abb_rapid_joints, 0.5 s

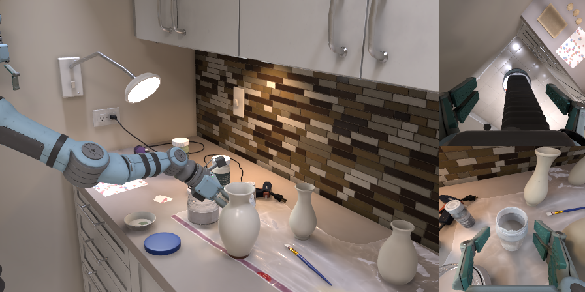R joints 12 58 53 16 -44 -124, 363 -765 73, 31 -72 -62, -92 -40 0, 82. L joints 100 -14 15 2 -114 15, 539 84 331, 0 0 -100, 0 -100 0, 120. Torso joints 456. Camera -746 -947 617, 93 20 -31, 21 -98 0
T_ROB_R: MoveAbsJ [12.3,57.5,53.0,15.5,-43.9,-124.1], vmax, fine, tool0;
T_ROB_R: g_MoveTo 82.0;
T_ROB_L: MoveAbsJ [99.6,-13.9,14.8,2.5,-114.2,14.7], vmax, fine, tool0;
T_ROB_L: g_MoveTo 120.0;
Set_torso [456.0];

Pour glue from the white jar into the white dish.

T_ROB_R: MoveAbsJ [22.8,53.3,38.0,12.2,-35.6,-131.8], vmax, fine, tool0;
T_ROB_L: MoveAbsJ [99.3,-13.9,15.3,2.4,-114.5,14.7], vmax, fine, tool0;
